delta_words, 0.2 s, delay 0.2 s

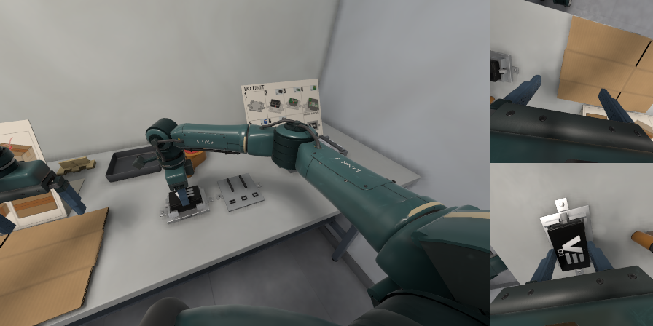R -191 405 370, 1 100 0, -37 0 93, 59. L -416 308 216, 0 100 0, -93 0 -37, 110. Base. Camera 466, 0 61 79, 100 0 0

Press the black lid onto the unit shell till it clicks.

R right 0 tipright 1 open 17 L left 1 down 1 away 1 tipaway 0 B500500500
